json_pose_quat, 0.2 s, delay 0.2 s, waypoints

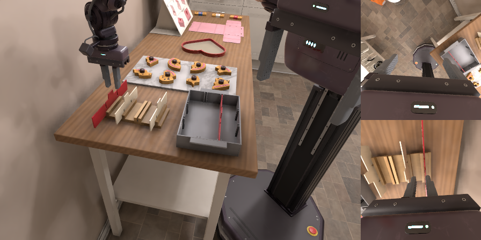R 596 -366 103, 0 1 -100, 69 -72 -1, 22. L 490 151 330, 0 0 -100, 0 -100 0, 110. Base. Camera 777 297 493, -44 -65 -63, -85 53 4
{"right": {"position": [0.596, -0.366, 0.103], "rotation": [0.004, -0.927, -0.374, 0.001], "gripper": 0.022}, "left": {"position": [0.490, 0.151, 0.330], "rotation": [0.001, -1.000, 0.000, 0.001], "gripper": 0.110}, "base": [0.000, 0.000, 0.000]}

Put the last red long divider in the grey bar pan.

{"right": {"position": [0.606, -0.374, 0.103], "rotation": [0.001, -0.927, -0.374, -0.001]}, "left": {"position": [0.489, 0.152, 0.330], "rotation": [0.000, -1.000, 0.000, 0.001]}, "base": [0.000, 0.000, 0.001]}
